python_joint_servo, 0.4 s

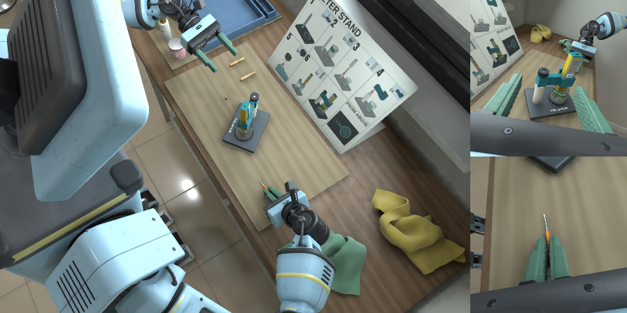R joints 52 68 -63 106 -67 50 -71, 396 -248 25, 7 73 -68, 100 -9 1, 6. L joints 64 48 -54 99 -54 47 -63, 496 105 202, 13 -96 -27, -99 -13 0, 70. Torso joints 499. Base. Camera 148 -382 965, 23 28 -93, 79 -61 1
right.servo_j([0.911, 1.188, -1.104, 1.842, -1.167, 0.868, -1.240])
right.gripper.move(0.006)
left.servo_j([1.110, 0.840, -0.948, 1.722, -0.935, 0.824, -1.104])
left.gripper.move(0.070)
torso.move(0.499)
base.move(0.000, 0.000, 0.000)

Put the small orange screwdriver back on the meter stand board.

right.gripper.move(0.021)
